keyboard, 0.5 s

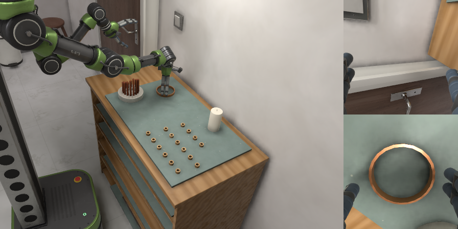R 25 915 1376, 0 100 0, -7 0 -100, 120, tips 0 -69 145, 12 68 147, -12 68 147. L -188 700 1555, 77 38 52, -31 93 -22, 126, tips 0 75 145, 12 -74 147, -12 -74 147. Base. Camera 1825, 4 63 78, 100 -6 0

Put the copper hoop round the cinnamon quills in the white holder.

R> d2 f18 x8 thumb 0 3 0 index 0 -3 1 middle 0 -3 1
